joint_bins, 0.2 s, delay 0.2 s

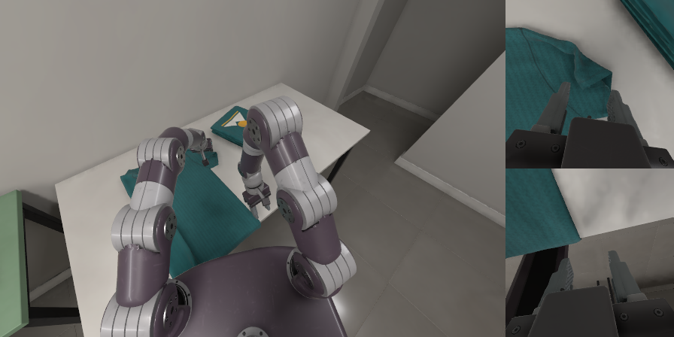R joints -16 41 -1 125 -5 35 -3, 316 -125 874, -31 -14 -94, 40 -92 1, 50. L joints -12 58 8 64 -14 19 19, 690 70 896, 52 -4 -85, -8 -100 -1, 53. Torso joints 693. Base. Camera 17 -17 1562, 60 -14 -79, -23 -97 0

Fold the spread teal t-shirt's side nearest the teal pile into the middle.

123 139 131 121 129 124 129 136 125 151 123 104 120 131 141 143 128 128 128 128
